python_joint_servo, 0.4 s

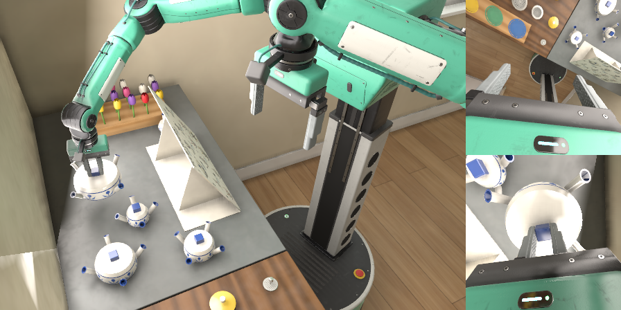R joints 75 47 -103 68 89 -63 -40, 667 -415 936, 0 1 -100, 89 -46 0, 24. L joints 116 40 -89 100 -67 103 -117, 542 178 1419, 1 -1 -100, 0 -100 1, 110. Torso joints 832. Base. Camera 980 517 1862, -50 -52 -69, -73 68 2
right.servo_j([1.302, 0.815, -1.792, 1.193, 1.547, -1.106, -0.692])
right.gripper.move(0.024)
left.servo_j([2.033, 0.700, -1.554, 1.752, -1.164, 1.799, -2.039])
left.gripper.move(0.110)
torso.move(0.832)
base.move(0.000, 0.000, 0.000)

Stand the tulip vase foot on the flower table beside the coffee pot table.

right.servo_j([1.359, 0.741, -1.794, 1.352, 1.488, -1.175, -0.536])
right.gripper.move(0.000)
left.servo_j([2.032, 0.702, -1.554, 1.758, -1.165, 1.796, -2.036])
torso.move(0.834)
